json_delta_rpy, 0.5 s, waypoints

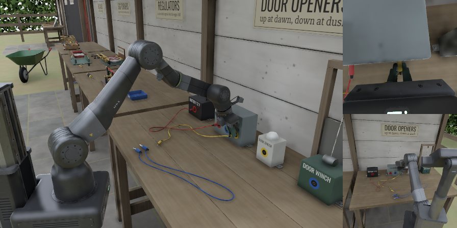R 733 256 61, 35 13 -93, 35 -94 0, 12. Base. Camera 365 -892 630, 7 93 -37, 100 -8 -2

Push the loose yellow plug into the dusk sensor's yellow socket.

{"arm": {"position": {"x": -9.8, "y": -3.3, "z": 9.7}, "rotation": {"roll": 0.0, "pitch": 0.4, "yaw": 0.2}, "grip": 0.26}, "base": {"forward": -0.2, "left": -0.1, "turn_left": 0.0}}
